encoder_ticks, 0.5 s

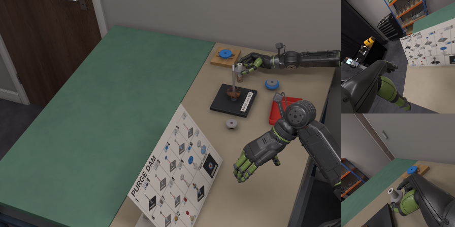R joints 119 132 -125 97 50 -5 98, 323 -688 66, 94 16 -30, 16 -99 0, 23, tips 16 21 124, 14 73 125, 6 45 62, -10 43 56, -22 41 51. L joints 114 21 -70 81 -105 103 -125, 525 75 365, 0 0 -100, -100 0 0, 96, tips 15 12 123, 21 -106 124, 4 -106 125, -13 -107 122, -28 -104 102. Torso joints 397. Base. Camera 838 887 1459, -8 -71 -70, -97 21 -10
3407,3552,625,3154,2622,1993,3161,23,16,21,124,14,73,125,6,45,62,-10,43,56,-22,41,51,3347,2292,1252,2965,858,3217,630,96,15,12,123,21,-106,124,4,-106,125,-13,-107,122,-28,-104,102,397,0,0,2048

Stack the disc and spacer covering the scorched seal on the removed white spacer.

3393,3546,621,3148,2630,2007,3162,26,16,18,124,15,75,125,6,44,63,-10,43,56,-21,41,51,3347,2291,1252,2964,858,3217,631,96,15,12,123,21,-106,124,4,-106,125,-13,-107,122,-28,-104,102,397,0,0,2048
